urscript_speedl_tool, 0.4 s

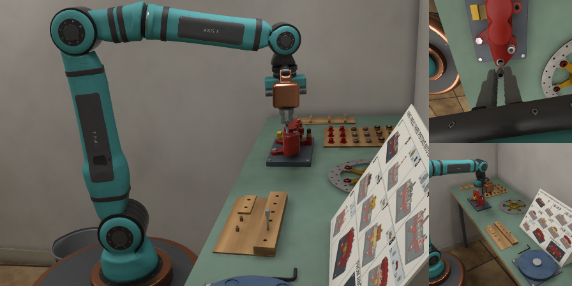R 174 366 1232, 0 100 0, 99 0 -11, 11. Camera 505, -3 32 95, 100 9 0

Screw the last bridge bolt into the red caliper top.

speedl(in_tool([-0.004, 0.001, 0.037, 0.02, 0.01, 0.00]), a=5)
rq_move(255)
